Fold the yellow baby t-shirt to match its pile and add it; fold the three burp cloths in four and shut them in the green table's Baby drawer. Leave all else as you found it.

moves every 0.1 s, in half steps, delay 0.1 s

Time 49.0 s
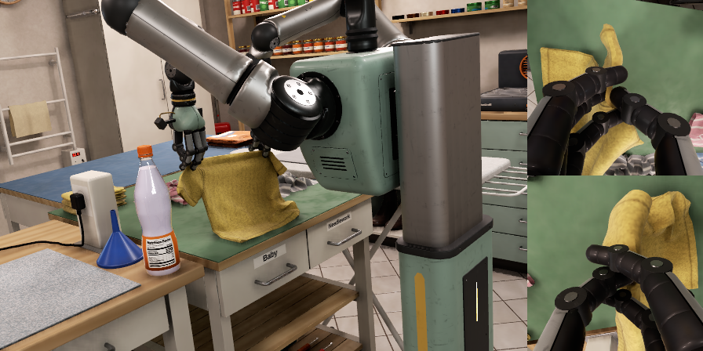C514 R488578639495600505551507414000t500510639i523485639m500522652r477486638e560483658 L443574598495600504422493563000t500504644i523501644m500487648r477506644e442482522

R470526531498498499500 L465532534
R471526529498496499500 L465532534501498498500
R469526528499496498500 L465530536499496498500
R467528528 L463532533499496498500
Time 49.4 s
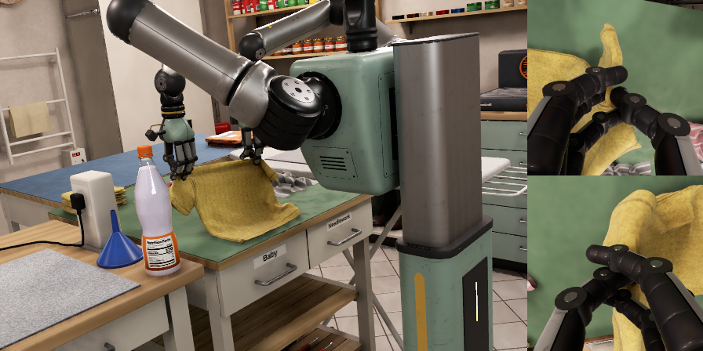C514 R481584645496600503552505415000t500510639i523485639m500522652r477486638e555486659 L436581605496600503421495561000t500504644i523501644m500487648r477506644e441486529

R468528530499498498500 L461532533
R468526530 L463530533498496499500
R466524530498498499500 L463530535499496498500
R468524530498496499500 L463528535e498544549
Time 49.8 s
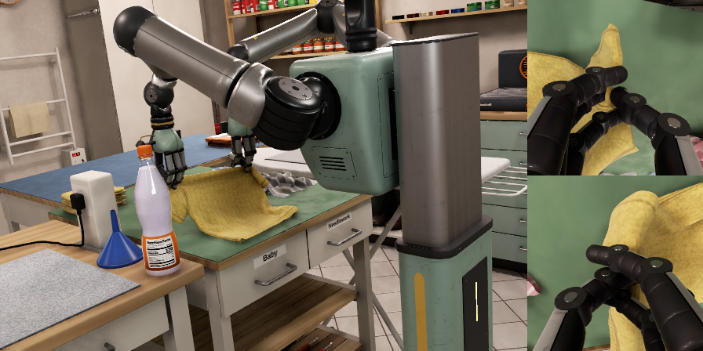C514 R473590652498600502554502416000t500510639i523485639m500522652r477486638e547491658 L427588612498600501419498559000t500504644i523501644m500487648r477506644e441492539

R471524529 L466526532500498500500e501544548
R474522526501498498500 L471524527498496499500
R480514519 L477516521
R486510511498498499500 L483510514500498500500
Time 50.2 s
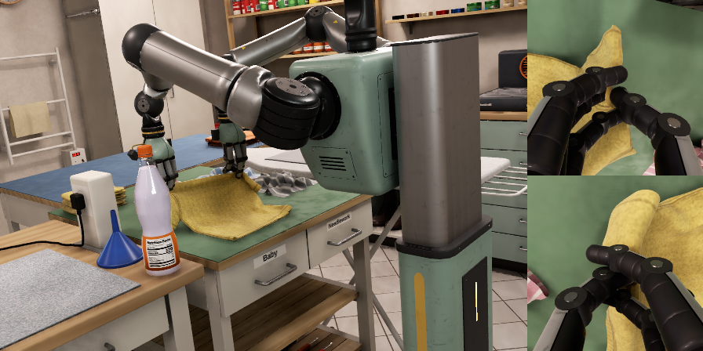C514 R466596658500600501555501417000t500510639i523485639m500522652r477486638e539497656 L418595620500600500418500558000t500504644i523501644m500487648r477506644e441501550

R494502505 L494504507
hold
R502498499
hold
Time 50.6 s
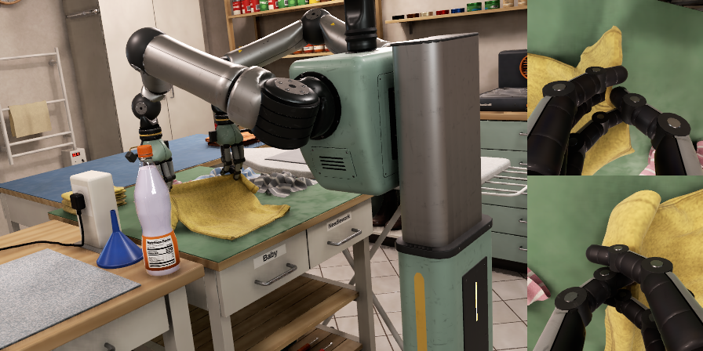C514 R465597659500600500556500417000t500511639i523485639m500522652r477486638e538498656 L417595621500600500418500557000t500504644i523501644m500487648r477505644e442502552

hold
hold
hold
hold
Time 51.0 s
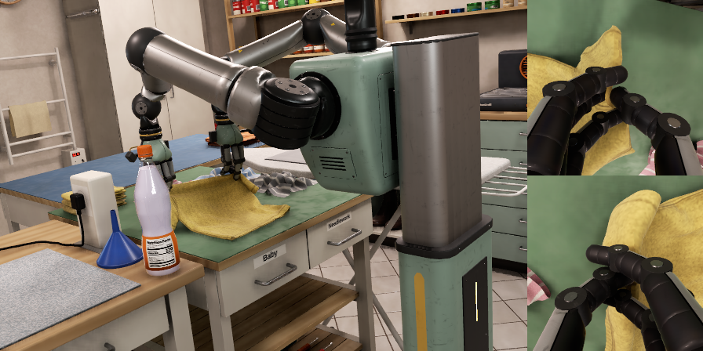C514 R465597659500600500556500417000t500510639i523485639m500522652r477486638e538498656 L417595621500600500418500557000t500504644i523501644m500487648r477506644e442502552

hold
R501506498 L503506497
R501514498 L503516497
R501522496 L503524497
R499526496 L503528497
R499528496502500499500 L505532497
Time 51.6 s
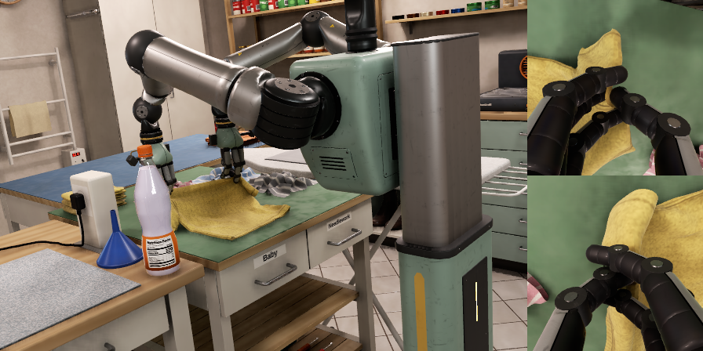C514 R465600659500600500556500417000t500510639i523485639m500522652r477486638e537500656 L418599621500600500418500557000t500504644i523501644m500487648r477506644e441504552

R501526498e486528504 L502530499e490534505
R502526499 L502530499
R502528499 L502532499
R502526499 L504532499
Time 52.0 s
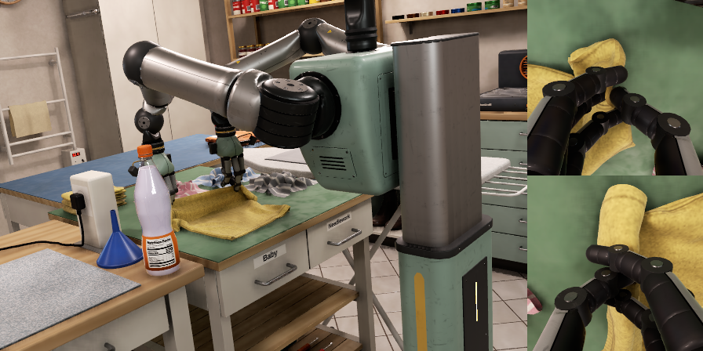C514 R465607659500600501556500417000t500510639i523485639m500522652r477486638e535506657 L418607621500600500418500557000t500504644i523501644m500487648r477506644e439510552

R502524499 L502530499
R502522499 L500528500
R502520499 L501524502
R502516499 L502518501
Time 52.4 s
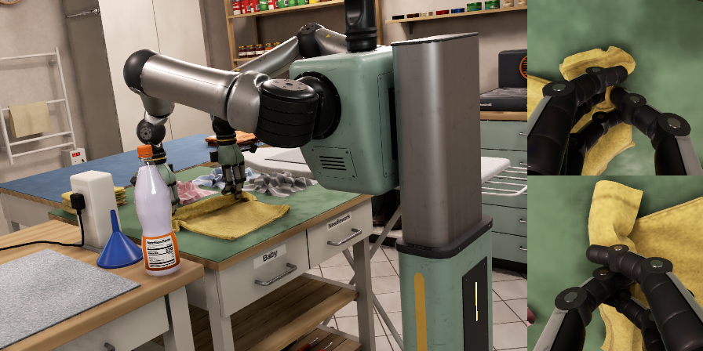C514 R465613658500600501556500417000t500510639i523485639m500522652r477486638e534509658 L418614621500600500418500557000t500504644i523501644m500487648r477506644e438514554

R502510499 L500512500
L501506498
hold
R501498498
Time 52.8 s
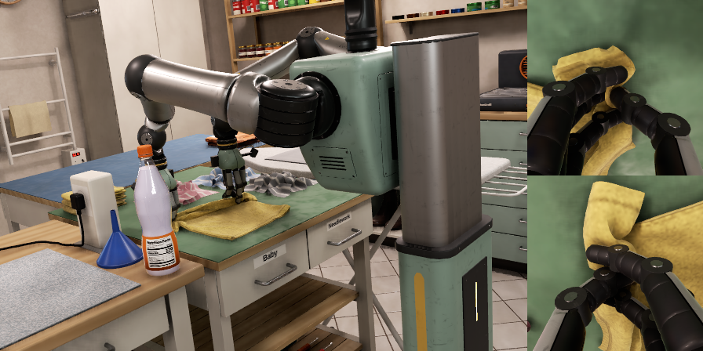C514 R465615658500600501556500417000t500510639i523485639m500522652r477486638e534510658 L418616621500600500418500557000t500504644i523501644m500487648r477506644e438515554

hold
hold
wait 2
L503500497
hold
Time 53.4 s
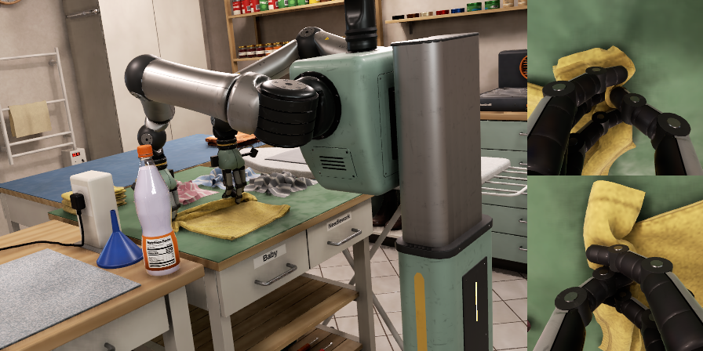C514 R465615658500600501556500417000t500510639i523485639m500522652r477486638e533510658 L418616621500600500418500557000t500504644i523501644m500487648r477506644e438515554

L502500499
hold
hold
R499494504 L498496501
R493490508 L490490507
